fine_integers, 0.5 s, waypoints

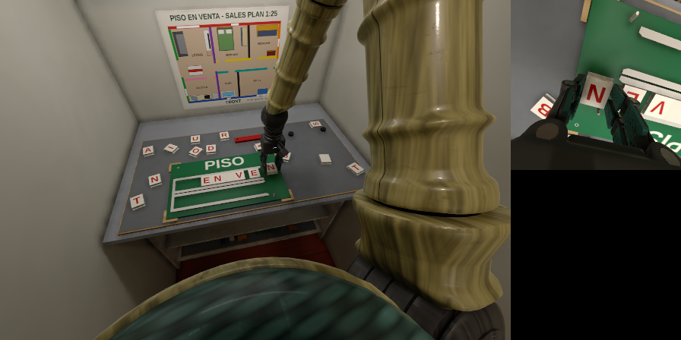R 597 -326 63, -1 -1 -100, 23 97 -1, 44. Head -25 48. Camera 121 -34 648, 61 -28 -74, -42 -91 0
59698,-32562,6268,-3581,-31158,151,4364,-4360,8386

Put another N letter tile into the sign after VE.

59836,-31777,4068,-3595,-31174,146,3974,-4355,8383
